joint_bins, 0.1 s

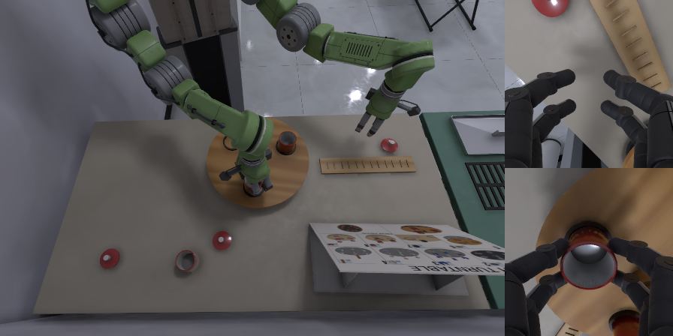R joints -27 2 41 65 127 138 -37, 482 2 106, 0 -1 -100, -98 -19 0, 38, tips 19 -27 146, 18 28 146, -18 26 146, -18 -27 146. L joints 30 -16 65 57 130 135 -135, 435 405 120, 0 0 -100, 59 -81 0, 28, tips 19 22 147, 18 -22 147, -18 -22 147, -18 22 147. Torso joints 779. Base. Camera 748 -76 774, -41 12 -90, 34 94 -3

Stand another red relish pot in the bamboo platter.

128 128 127 128 129 126 129 48 128 128 128 128 128 128 128 128 128 128 128 128 128 128 128 128 128 128 128 57 128 128 128 128 128 128 128 128 128 128 128 128 128 128 128 128
